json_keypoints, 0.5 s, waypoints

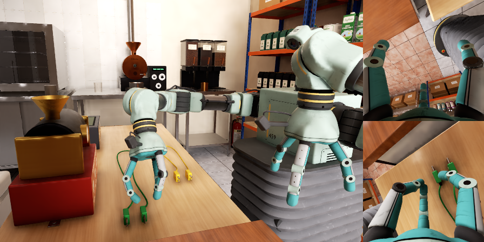R 587 116 908, -1 53 -85, 42 -77 -48, 23, tips 0 -7 146, 37 22 146, -7 5 146. L 332 307 987, 0 0 -100, 0 -100 0, 142, tips 0 82 147, 71 -41 147, -71 -41 147. Base. Camera 724 638 1209, -35 -91 -22, -93 36 1
{"right": {"points": [588.2, 52.7, 1009.9, 578.1, 132.5, 918.3, 596.1, 99.6, 897.6], "thumb": [0.0, -6.8, 146.1], "index": [37.1, 21.6, 146.3], "middle": [-7.2, 4.7, 146.5]}, "left": {"points": [332.5, 307.4, 1106.8, 332.3, 226.1, 986.9, 332.3, 388.2, 986.6], "thumb": [0.0, 82.0, 146.6], "index": [71.1, -41.0, 146.5], "middle": [-71.1, -41.0, 146.5]}, "base": [0.0, 0.0, 0.000]}

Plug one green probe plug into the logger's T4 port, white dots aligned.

{"right": {"points": [583.3, 51.8, 981.9, 573.4, 131.8, 890.7, 590.6, 100.1, 870.4], "thumb": [0.0, -6.2, 145.9], "index": [37.1, 21.7, 146.2], "middle": [-5.0, 3.6, 144.9]}, "left": {"points": [332.6, 307.7, 1106.1, 332.3, 226.2, 986.3, 332.3, 388.3, 985.8]}, "base": [0.0, 0.1, 0.000]}
